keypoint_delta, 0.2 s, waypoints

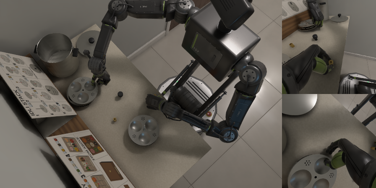R -218 1310 591, -47 83 -32, 67 56 49, 25, tips 15 27 124, 24 67 126, 7 67 125, -10 40 66, -22 39 59. L 107 1329 521, 12 86 49, 97 0 -24, 5, tips 15 -31 124, 16 -58 125, 7 -44 64, -10 -41 57, -22 -41 51. Base. Camera 1349, 2 93 37, 100 -2 0

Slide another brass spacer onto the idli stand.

R504502503502500502490492494t500501501i500490500m500492500r500500500l500500500 L498440469479500506489500498t502488497i502510496m500499499r500500500l500500500 B500500500
